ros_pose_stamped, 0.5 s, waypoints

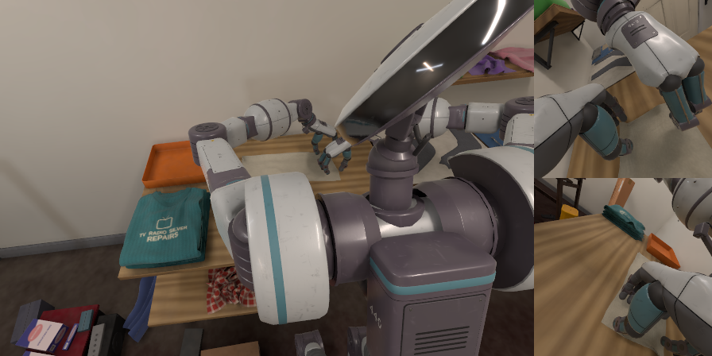R 656 -115 834, 0 1 -100, -1 100 1, 40, tips 21 28 153, 30 88 154, 6 88 154. L 780 -102 838, 0 -1 -100, -8 100 -1, 40, tips 21 -28 153, 30 -88 155, 6 -88 154. Base. Camera -178 213 1660, 71 -3 -71, -11 -99 -6
right_pose: {position: {x: 0.6558, y: -0.1152, z: 0.8341}, orientation: {x: -0.003, y: 1.000, z: 0.004, w: 0.001}}
right_gripper: {position: 0.0400}
right_thumb: {thumb_x: 0.0210, thumb_y: 0.0279, thumb_z: 0.1532}
right_index: {index_x: 0.0297, index_y: 0.0882, index_z: 0.1545}
right_middle: {middle_x: 0.0056, middle_y: 0.0885, middle_z: 0.1542}
left_pose: {position: {x: 0.7801, y: -0.1017, z: 0.8383}, orientation: {x: 0.040, y: -0.999, z: 0.003, w: 0.001}}
left_gripper: {position: 0.0398}
left_thumb: {thumb_x: 0.0210, thumb_y: -0.0278, thumb_z: 0.1531}
left_index: {index_x: 0.0300, index_y: -0.0879, index_z: 0.1546}
left_middle: {middle_x: 0.0058, middle_y: -0.0881, middle_z: 0.1543}
base: {forward: 0.0000, left: 0.0000, turn_left: 0.000}

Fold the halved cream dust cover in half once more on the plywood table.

right_pose: {position: {x: 0.6576, y: -0.1095, z: 0.8075}, orientation: {x: -0.003, y: 1.000, z: 0.004, w: 0.002}}
right_gripper: {position: 0.0401}
right_thumb: {thumb_x: 0.0211, thumb_y: 0.0283, thumb_z: 0.1533}
right_index: {index_x: 0.0297, index_y: 0.0879, index_z: 0.1544}
right_middle: {middle_x: 0.0057, middle_y: 0.0886, middle_z: 0.1542}
left_pose: {position: {x: 0.7771, y: -0.1067, z: 0.8095}, orientation: {x: 0.000, y: -1.000, z: 0.003, w: 0.001}}
left_gripper: {position: 0.0401}
left_thumb: {thumb_x: 0.0212, thumb_y: -0.0275, thumb_z: 0.1532}
left_index: {index_x: 0.0299, index_y: -0.0878, index_z: 0.1546}
left_middle: {middle_x: 0.0058, middle_y: -0.0879, middle_z: 0.1543}
base: {forward: 0.0001, left: 0.0000, turn_left: 0.000}
